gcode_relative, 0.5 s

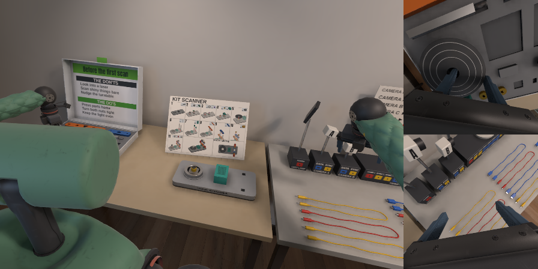R 653 -709 256, 32 -35 -88, -53 -84 14, 110. L 682 621 78, 0 0 -100, -51 -86 0, 61. Base. Camera -105 -267 679, 85 16 -50, 21 -98 6

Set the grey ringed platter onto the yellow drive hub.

T1 G91 G1 X-0.1 Y-0.9 Z-0.6
T2 G91 G1 X-8.3 Y-109.1 Z20.8 A0.0 B0.0 C-19.3 S53.1
